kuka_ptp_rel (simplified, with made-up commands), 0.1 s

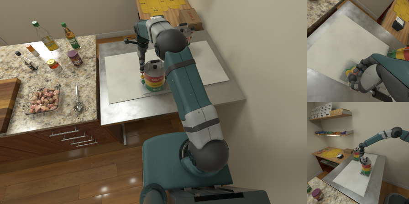R joints -16 60 61 59 21, 639 195 241, -60 5 -80, 80 -6 -60, 26, tips 15 27 124, 24 67 125, 6 67 125. Torso joints 881. Base. Head -4 62. Camera 5 168 934, 46 -3 -88, -7 -100 0

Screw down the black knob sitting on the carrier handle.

PTP_REL {A1 -0.91, A2 0.68, A3 -1.35, A4 0.73, A5 -11.30}
